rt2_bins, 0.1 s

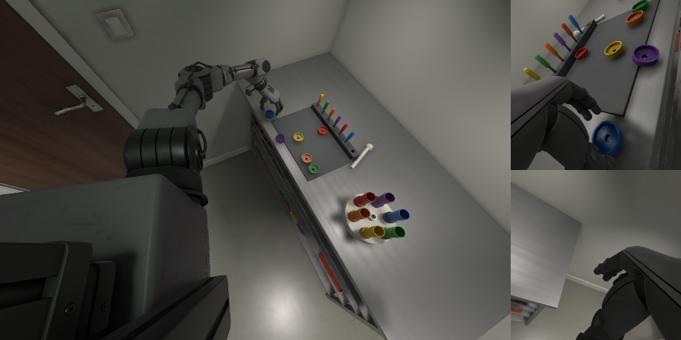R 486 -386 1226, 0 0 -100, 100 0 0, 96, tips 15 -12 123, 26 105 124, 5 106 125, -16 106 122, -40 102 103. L 344 702 899, 0 0 -100, -90 44 0, 61, tips 14 -9 124, 24 -85 126, 5 -85 125, -11 -40 66, -27 -38 59. Base. Head 81 66. Camera 169 59 1617, 6 40 -91, 99 -15 0

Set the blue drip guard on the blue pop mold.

0 128 128 128 128 128 128 0 128 128 128 128 128 128 128 128 128 128 128 128 128 128 128 128 128 123 128 128 128 104 128 125 128 128 129 128 128 130 128 128 128 128 128 128 128 128 128 128 128 128
